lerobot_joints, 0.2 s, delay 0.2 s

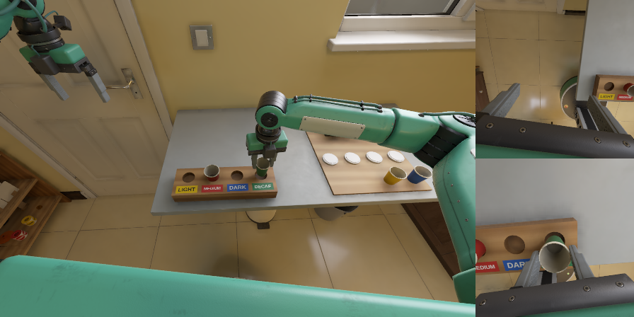R joints 84 25 -89 107 84 -90 68, 520 -39 107, 1 0 -100, 23 -97 0, 47. L joints 115 69 -97 97 -79 105 -151, 544 465 310, 0 0 -100, 0 -100 0, 110. Torso joints 653. Base. Camera 133 9 580, 65 6 -76, 9 -100 0
{"right_j1.pos": 84.3, "right_j2.pos": 25.3, "right_j3.pos": -88.8, "right_j4.pos": 106.6, "right_j5.pos": 84.2, "right_j6.pos": -90.2, "right_j7.pos": 68.0, "right_grip.pos": 42, "left_j1.pos": 115.0, "left_j2.pos": 69.0, "left_j3.pos": -96.8, "left_j4.pos": 96.6, "left_j5.pos": -79.1, "left_j6.pos": 105.3, "left_j7.pos": -151.4, "left_grip.pos": 100, "t1.pos": 653.3, "forward.pos": 0.0, "left.pos": 0.0, "turn_left.pos": 0.0}

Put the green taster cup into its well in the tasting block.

{"right_j1.pos": 83.6, "right_j2.pos": 25.3, "right_j3.pos": -89.2, "right_j4.pos": 106.4, "right_j5.pos": 83.4, "right_j6.pos": -89.7, "right_j7.pos": 67.9, "right_grip.pos": 41, "left_j1.pos": 115.0, "left_j2.pos": 69.0, "left_j3.pos": -96.8, "left_j4.pos": 96.6, "left_j5.pos": -79.1, "left_j6.pos": 105.3, "left_j7.pos": -151.4, "left_grip.pos": 100, "t1.pos": 653.3, "forward.pos": 0.0, "left.pos": 0.0, "turn_left.pos": 0.0}
